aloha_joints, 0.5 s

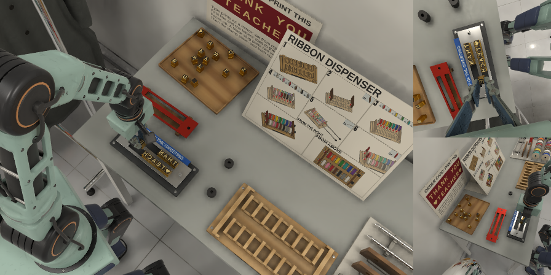R joints -26 13 1 139 -1 27 -78, 308 139 87, 2 0 -100, -96 -28 -2, 14. Torso joints 363. Camera 172 -299 1129, 25 30 -92, 81 -59 3
[-0.454, 0.231, 0.016, 2.431, -0.019, 0.466, -1.369, 0.10, 0.363]

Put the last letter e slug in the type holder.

[-0.463, 0.277, 0.017, 2.466, -0.021, 0.393, -1.341, 0.06, 0.364]
